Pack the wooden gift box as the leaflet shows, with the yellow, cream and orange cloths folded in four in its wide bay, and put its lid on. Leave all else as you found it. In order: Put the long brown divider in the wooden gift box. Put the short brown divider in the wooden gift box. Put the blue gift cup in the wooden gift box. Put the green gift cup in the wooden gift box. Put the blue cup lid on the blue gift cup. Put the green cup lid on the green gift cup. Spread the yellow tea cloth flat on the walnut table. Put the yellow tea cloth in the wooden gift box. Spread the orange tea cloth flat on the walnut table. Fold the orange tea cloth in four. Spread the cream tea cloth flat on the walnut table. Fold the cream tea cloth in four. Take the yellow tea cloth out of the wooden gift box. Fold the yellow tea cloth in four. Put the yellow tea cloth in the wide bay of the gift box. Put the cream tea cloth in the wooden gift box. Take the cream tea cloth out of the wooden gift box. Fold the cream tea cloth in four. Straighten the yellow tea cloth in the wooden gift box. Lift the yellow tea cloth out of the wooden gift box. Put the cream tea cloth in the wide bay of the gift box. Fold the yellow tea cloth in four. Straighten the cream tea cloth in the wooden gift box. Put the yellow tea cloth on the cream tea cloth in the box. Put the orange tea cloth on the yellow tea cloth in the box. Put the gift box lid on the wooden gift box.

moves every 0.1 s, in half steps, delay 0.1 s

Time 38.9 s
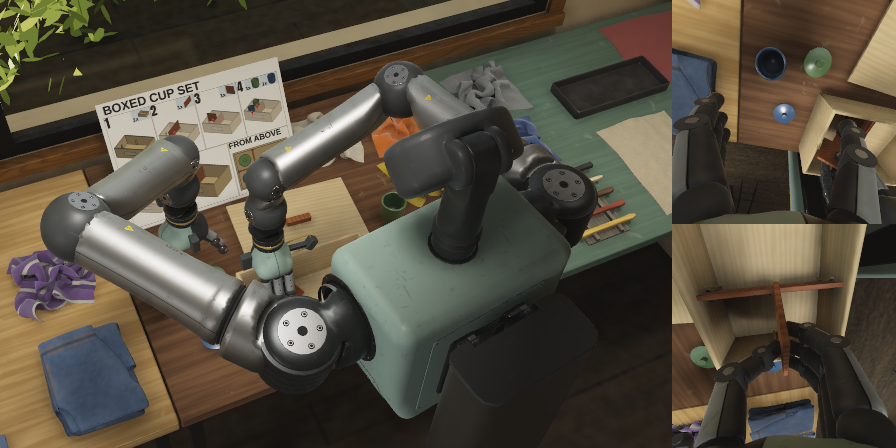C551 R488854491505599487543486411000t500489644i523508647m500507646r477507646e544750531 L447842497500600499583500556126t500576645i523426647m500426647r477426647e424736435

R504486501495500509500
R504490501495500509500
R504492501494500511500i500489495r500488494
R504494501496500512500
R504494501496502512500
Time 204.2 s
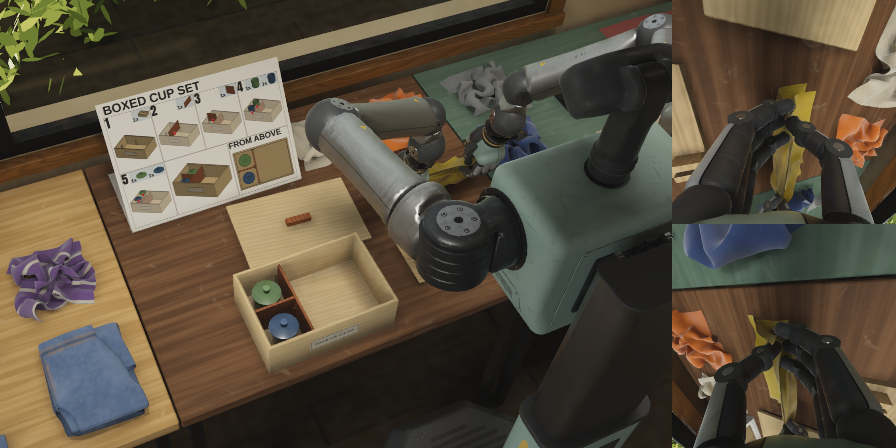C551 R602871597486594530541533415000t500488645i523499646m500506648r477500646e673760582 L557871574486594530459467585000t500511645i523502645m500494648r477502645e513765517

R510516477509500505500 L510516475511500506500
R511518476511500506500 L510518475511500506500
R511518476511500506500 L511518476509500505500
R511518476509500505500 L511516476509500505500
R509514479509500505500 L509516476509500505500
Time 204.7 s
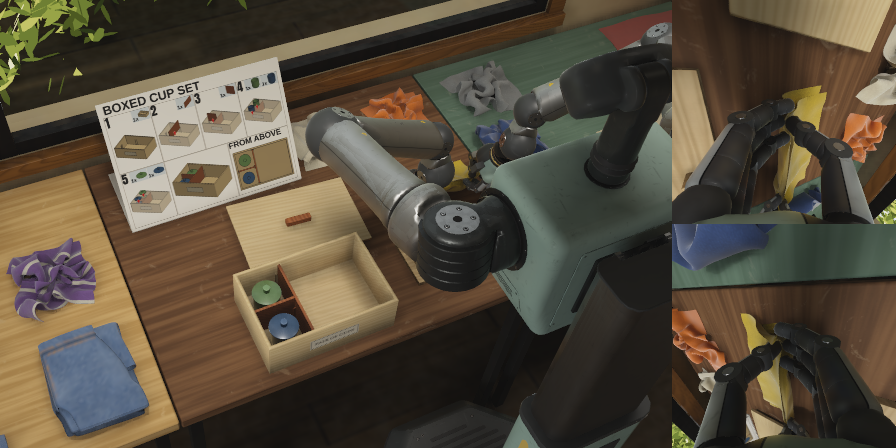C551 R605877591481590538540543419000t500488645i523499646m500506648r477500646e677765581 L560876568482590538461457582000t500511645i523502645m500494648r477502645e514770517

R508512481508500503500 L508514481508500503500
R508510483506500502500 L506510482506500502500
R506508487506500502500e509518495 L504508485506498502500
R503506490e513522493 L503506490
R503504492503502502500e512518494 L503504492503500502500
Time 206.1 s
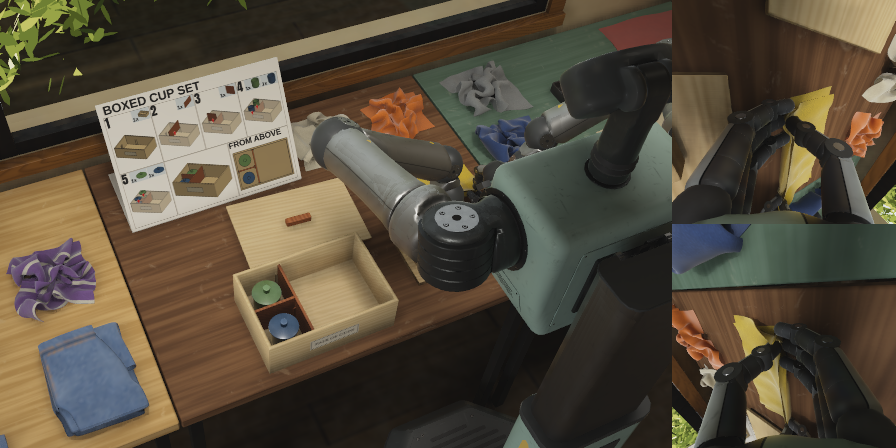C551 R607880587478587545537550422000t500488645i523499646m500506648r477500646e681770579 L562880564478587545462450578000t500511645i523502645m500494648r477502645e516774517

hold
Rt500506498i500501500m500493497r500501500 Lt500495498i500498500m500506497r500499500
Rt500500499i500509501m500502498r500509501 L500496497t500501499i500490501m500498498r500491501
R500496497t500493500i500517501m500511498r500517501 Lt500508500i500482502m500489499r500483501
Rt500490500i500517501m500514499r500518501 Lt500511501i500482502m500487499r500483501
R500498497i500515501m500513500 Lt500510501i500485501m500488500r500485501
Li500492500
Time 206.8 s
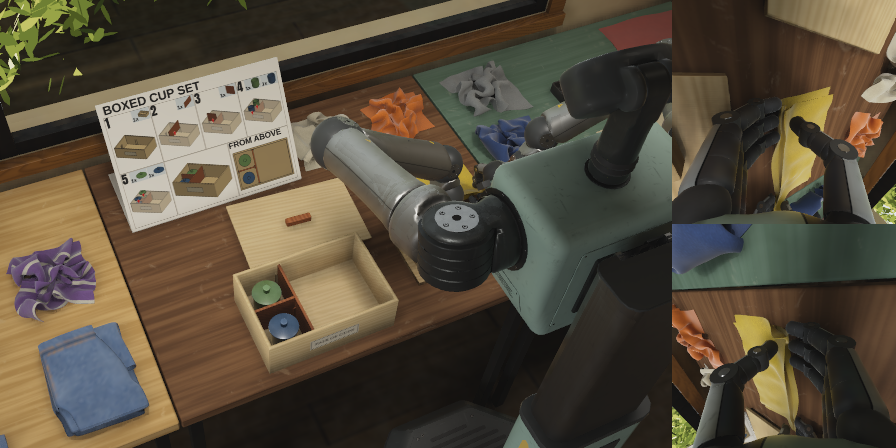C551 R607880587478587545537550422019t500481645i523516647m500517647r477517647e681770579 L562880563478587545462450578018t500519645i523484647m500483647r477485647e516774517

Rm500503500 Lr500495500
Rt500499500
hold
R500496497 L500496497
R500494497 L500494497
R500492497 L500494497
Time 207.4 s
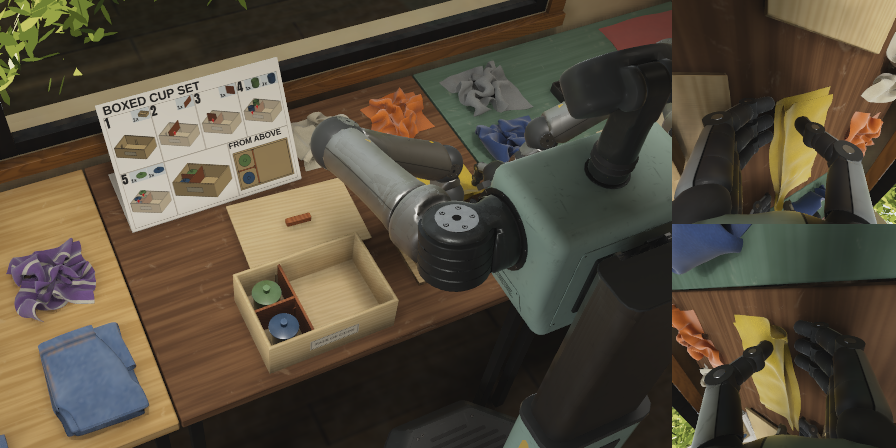C551 R607880587479587545537550422024t500478645i523520647m500520647r477520647e681770579 L562879563478587545462450578024t500522645i523480647m500480647r477480647e516774517

L501494496
R500496497
R500496497 L500496497
R500496497 L500496497
R500496497
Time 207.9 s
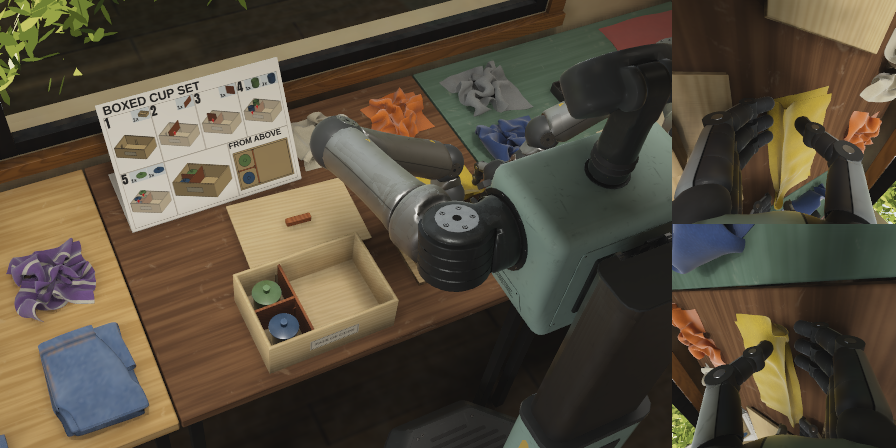C551 R607879587478587545537550422024t500478645i523520647m500520647r477520647e681770579 L562879563478587545462450578024t500522645i523480647m500480647r477480647e516774517

hold
hold
hold
R501490496 L501490496
R502482494 L502482494
R503472492 L503472492e498480506
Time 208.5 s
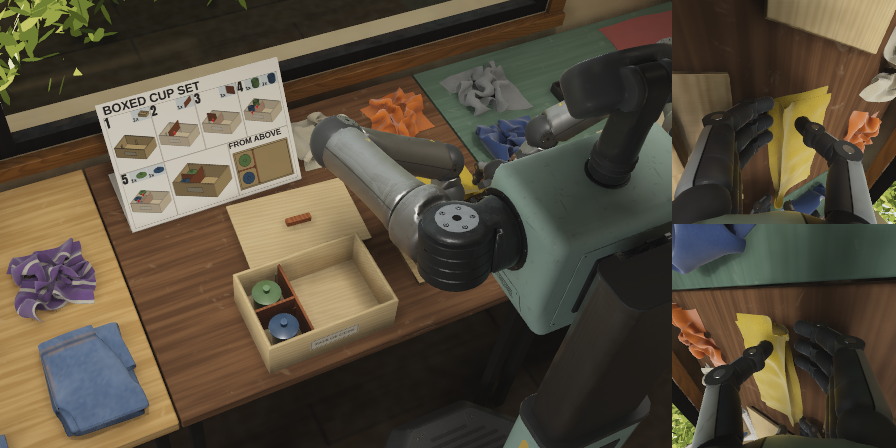C551 R608878586478587545537550422024t500478645i523520647m500520647r477520647e682769579 L562877563478587545462450578024t500522645i523480647m500480647r477480647e516773517

R505466491 L503466490
R503464490 L503464490
R503466490 L503468490
R502478494 L502478494
R500492497
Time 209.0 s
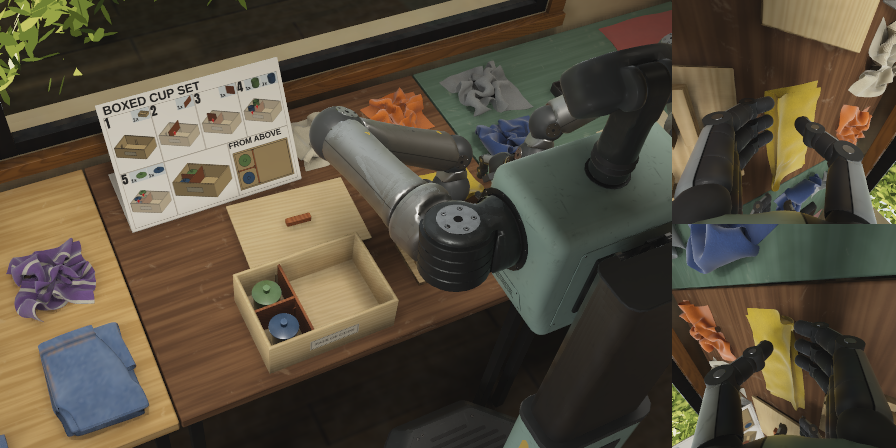C551 R609869584478587545537550422024t500478645i523520647m500520647r477520647e684765579 L563869561478587545462450578024t500522645i523480647m500480647r477480647e515768518

hold
hold
R500496500498498499500 L502498501497506500500t500501500i500498500m500499500r500498500
R503494502497498498500 L503498505496514502500t500505500i500495500m500495500r500495500
R505490509495500496500 L505498509493522502500t500508500i500492500m500492500r500492500
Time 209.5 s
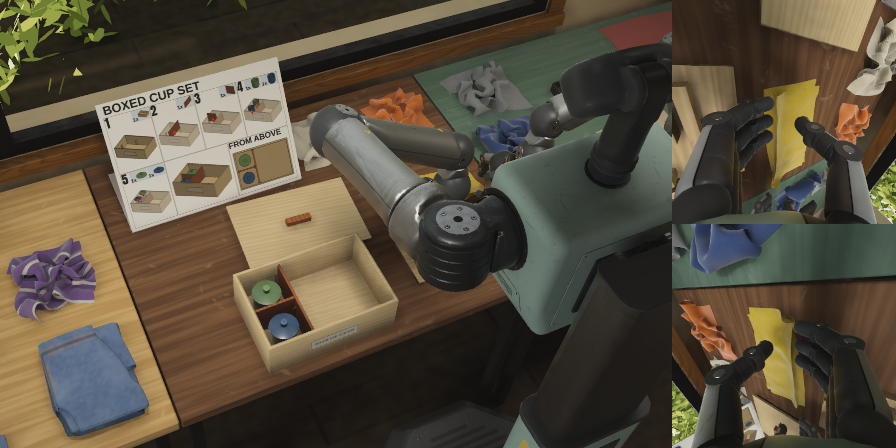C551 R609869585479587544538549422024t500478645i523520647m500520647r477520647e684765579 L563869562479587545465451580025t500522645i523479647m500479647r477479647e515767518

R507490511491500495500 L507498513490528503500t500511500i500489500m500489500r500489500
R507488513491500495500 L509496517489532504500t500512500i500488500m500488500r500488500
R509488512491500495500 L510496516489532504500t500512500i500489500m500489500r500489500
R507488511491500495500 L510496516490530503500
R507488511491500495500 L510496516490530503500
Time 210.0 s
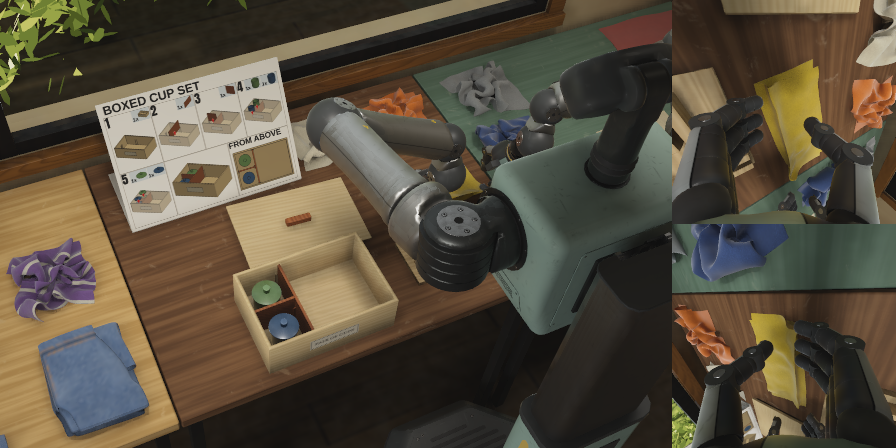C551 R611866588482591537540541418024t500478645i523520647m500520647r477520647e686761579 L566869566488591540490459590053t500536645i523465647m500465647r477465647e514763518

R507490511491500495500 L509496515489530504500
R507490513491500495500 L509496515489530504500
R507488513491500495500 L509498515490530503500
R509488512489500494500 L509498515490530503500
R507488511491500493500 L510496516489532504500
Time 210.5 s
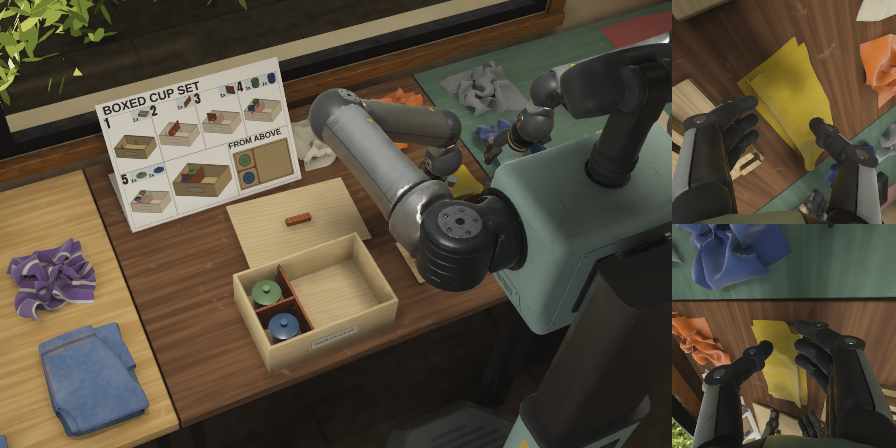C551 R613864592486595528541531415024t500478645i523520647m500520647r477520647e687758579 L569869570495594533518468593059t500539645i523463647m500462647r477463647e516759520

R506488512492500494500 L510496516489532504500
R507488511491500495500 L508496516489530504500
R509488512491500495500 L510498516489530504500e523488513
R509488512491500495500 L510498516490530503500e529488515
R507488511491500495500 L510496516490530503500
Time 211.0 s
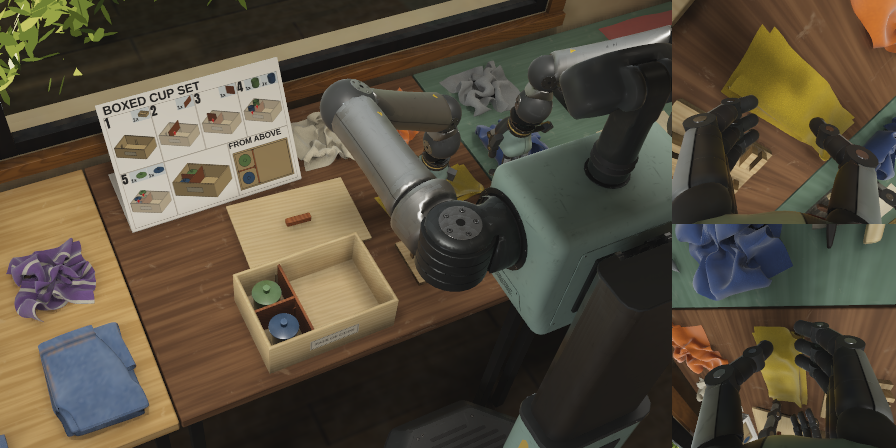C551 R615862595490597520543522412024t500478645i523520647m500520647r477520647e687755580 L571868575500597524544478587059t500540645i523463647m500462647r477462647e520756522

R506488512491500495500 L508496516489530504500
R506490512491500495500 L509498515489530504500
R507490511491500495500 L510496516489530504500
R507488511491500495500 L510496516489530504500
R507488511491500495500 L510496516490530503500
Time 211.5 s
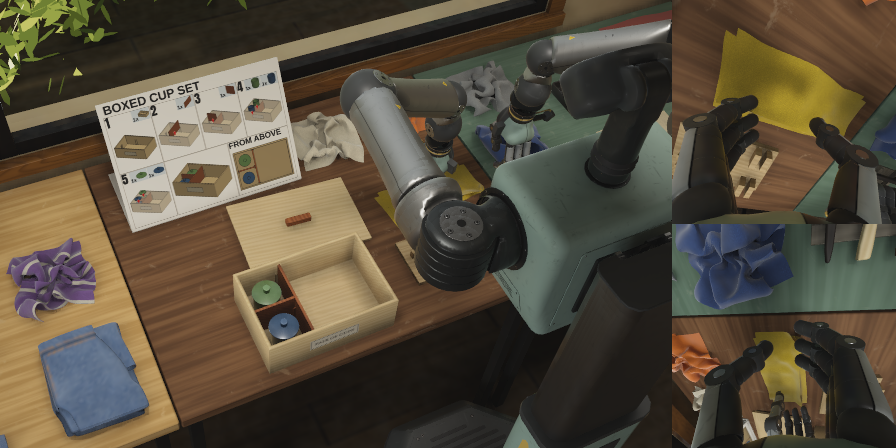C551 R618859599495599510543512411024t500478645i523520647m500520647r477520647e685753580 L575868580502599512570490570059t500540645i523463647m500462647r477462647e532753527

R507488511492500494500e481488505 L509498515490530503500
R505488509492500494500 L507498513492528504500e541510512
R504490508492500497500 L507496513492524504500e538518507
R503492505494500498500 L505498509493518502500e532520508
R505492504495500496500 L505498507495516503500e529518502
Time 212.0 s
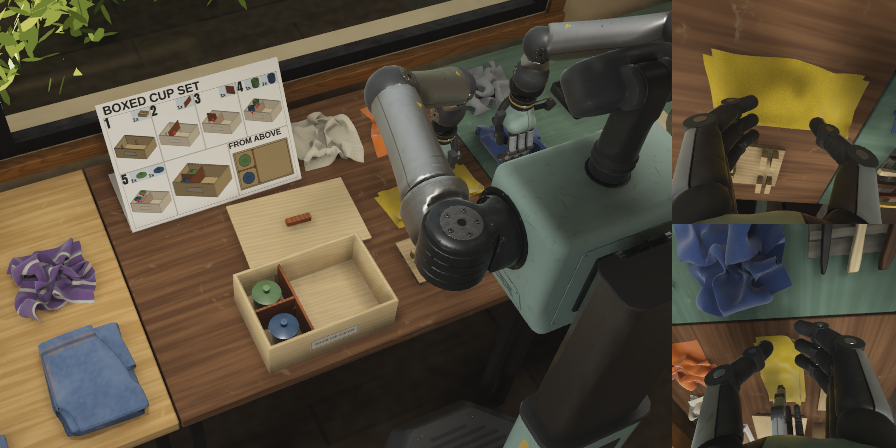C551 R620856602499600503544503410024t500478645i523520647m500520647r477520647e683751581 L577868585501600503586497551059t500540645i523463647m500462647r477462647e541755530

R503494502497500498500 L505498504496512502500
R502496501 L502498501497508500500
R500498500498500499500
L500498497
R500498497
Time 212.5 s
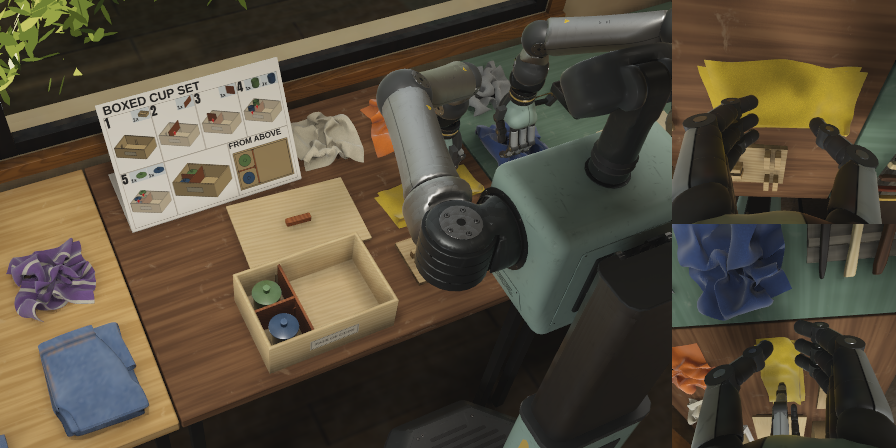C551 R620856603500600500544500410024t500478645i523520647m500520647r477520647e682750581 L578868586500600500590500544059t500540645i523463647m500462647r477462647e544757530

hold
hold
L498504496
L497510498499500502500
L497518498e514526498
L498522496e510534500
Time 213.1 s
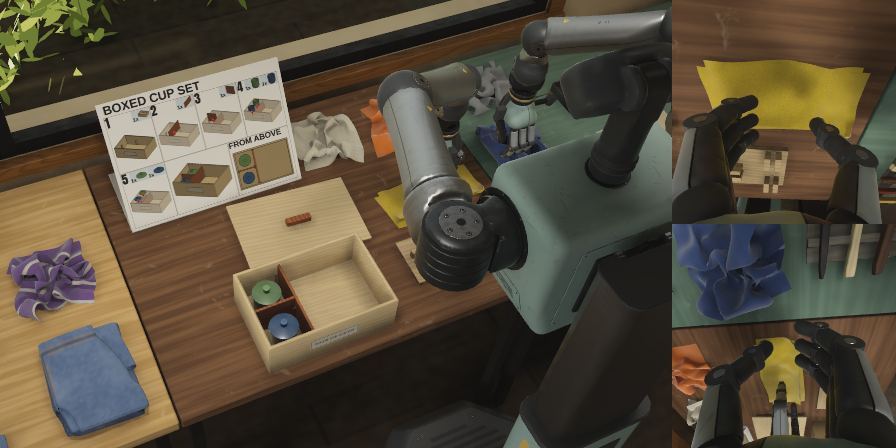C551 R620856603500600500544500410024t500478645i523520647m500520647r477520647e682750581 L578869586500600499590501544059t500540645i523463647m500462647r477462647e546759530

L495524496500500503500e512532497
L495524496e517530501
L498524496e517530501
L498524496499500502500e521532496
L497522498e521530496
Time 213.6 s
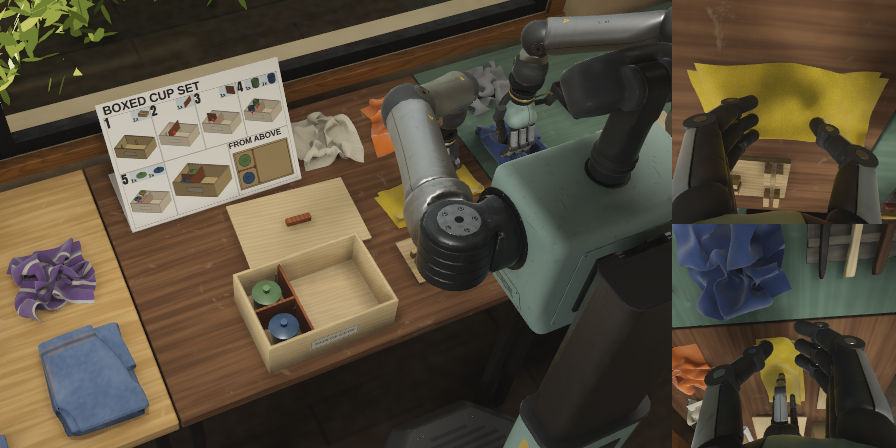C551 R620856603500600500544500410024t500478645i523520647m500520647r477520647e682750581 L577877586498600499590502544059t500540645i523463647m500462647r477462647e548767530

L497520498e513526493
L498516496
L498512496
L500508497
L500504497
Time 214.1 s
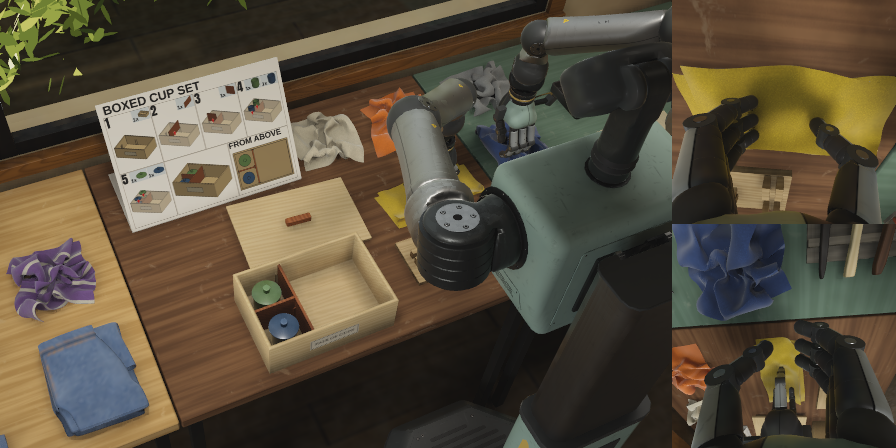C551 R620856603500600500544500410024t500478645i523520647m500520647r477520647e681750581 L577882586498600498590503544059t500540645i523463647m500462647r477462647e551771529

L498502496
hold
L498500496
hold
Lt500498500i500502500m500502500r500502500
Lt500495500i500505500m500505500r500505500
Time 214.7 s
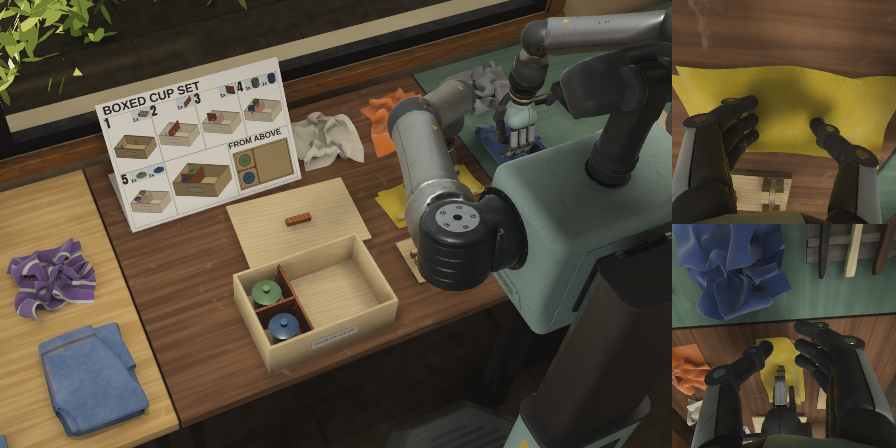C551 R620856603500600500544500410024t500478645i523520647m500520647r477520647e681750581 L577882586498600499590502544059t500539645i523463647m500462647r477463647e551771529

hold
Lt500495500i500505500m500505500r500505500
Lt500495500i500505500m500506500r500505500
Lt500495500i500505500r500505500
Lt500495500i500505500m500506500r500505500
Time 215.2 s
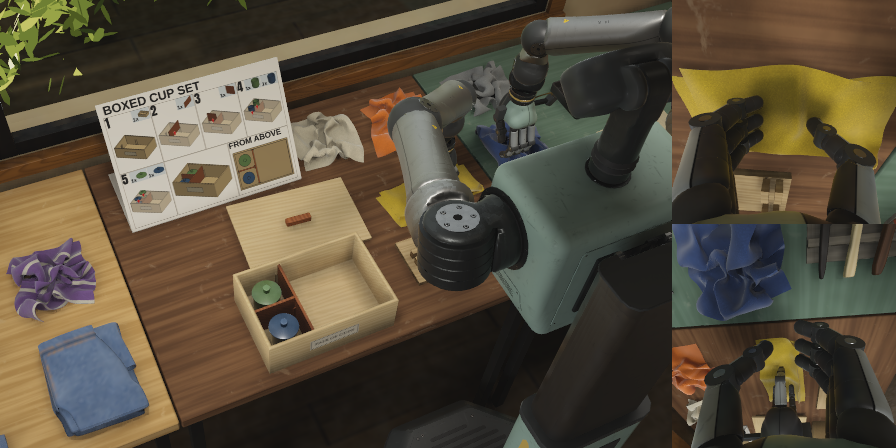C551 R620856603500600500544500410024t500478645i523520647m500520647r477520647e681750581 L577882586498600499590502544047t500535645i523470647m500470647r477469647e551771529

Lt500495500i500505500m500506500r500505500
Lt500495500i500505500m500506500r500505500
Lt500495500i500505500m500506500r500505500
Lt500495500i500505500m500506500r500505500
Lt500495500i500505500m500506500r500505500
